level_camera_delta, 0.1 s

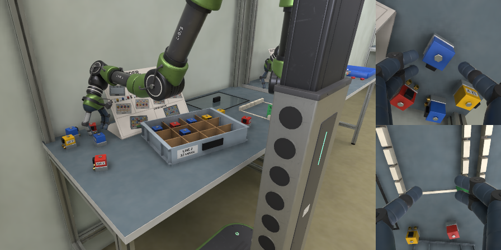R 453 360 1332, 0 100 0, 69 0 -73, 44, tips 0 -31 146, 12 30 147, -12 30 147. L -375 438 936, 0 100 0, -43 0 -90, 53, tips 0 36 145, 12 -35 146, -12 -35 147. Base. Camera 512, 0 41 91, 100 -1 0

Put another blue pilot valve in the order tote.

R500500500500500500499t500501500i500500500m500499500 L500520500500500500501t500500500i500500500m500499500 B500500500
